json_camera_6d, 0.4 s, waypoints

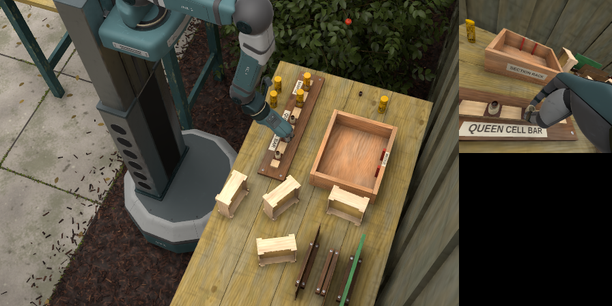R 179 -58 1860, 26 31 92, 68 62 -40, 6, tips 16 31 124, 16 60 126, 6 43 69. Camera 1662, -8 -48 -87
{"arm": {"position": [0.179, -0.058, 1.860], "rotation": [0.687, -0.725, 0.048, 0.679, 0.617, -0.398], "gripper": 0.006, "thumb": [0.016, 0.031, 0.124], "index": [0.016, 0.060, 0.126], "middle": [0.006, 0.043, 0.069]}}

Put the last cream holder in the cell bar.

{"arm": {"position": [0.179, -0.058, 1.861], "rotation": [0.688, -0.724, 0.049, 0.678, 0.617, -0.399], "gripper": 0.009, "thumb": [0.016, 0.027, 0.124], "index": [0.015, 0.063, 0.126], "middle": [0.006, 0.043, 0.070]}}
